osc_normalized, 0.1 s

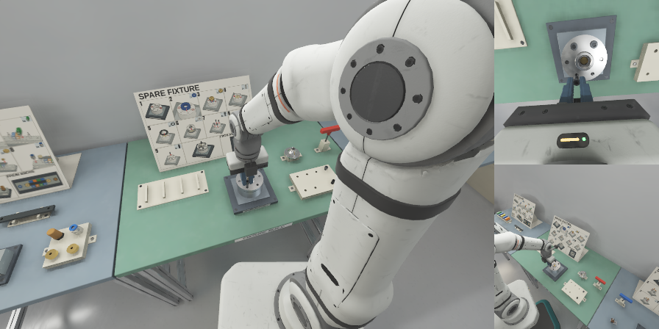R 386 149 962, -1 0 -100, 29 -96 0, 11. Camera 1 150 1489, 65 0 -76, 0 -100 0

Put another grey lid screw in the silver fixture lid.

[0.000, 0.000, -0.010, 0.000, 0.000, 0.000, 0.88]
